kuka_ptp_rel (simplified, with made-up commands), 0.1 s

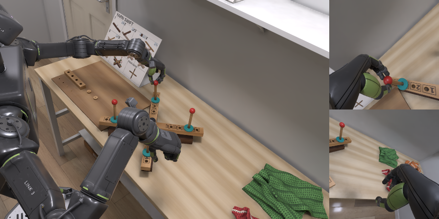R joints 69 72 -44 116 -109 89 -140, 460 -342 320, -1 0 -100, 100 -4 -1, 22, tips 15 21 124, 15 73 125, 7 44 74, -9 40 66, -21 39 59. L joints 70 28 -58 84 37 -89 54, 625 167 209, -1 1 -100, -98 -21 1, 17, tips 15 -29 124, 24 -63 125, 6 -61 125, -10 -42 58, -22 -41 53. Torso joints 451. Base. Camera 204 -833 1023, 32 66 -67, 93 -36 9

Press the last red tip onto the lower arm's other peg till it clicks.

R: GRIP(21.6)
L: PTP_REL {A1 -0.08, A2 0.20, A3 0.06, A4 0.38, A5 0.04, A6 -0.16, A7 0.09}
L: GRIP(2.3)
L: SET_middle({middle_x 0.0, middle_y -1.3, middle_z 0.5})
L: SET_little({little_x 0.7, little_y 0.0, little_z 1.1})
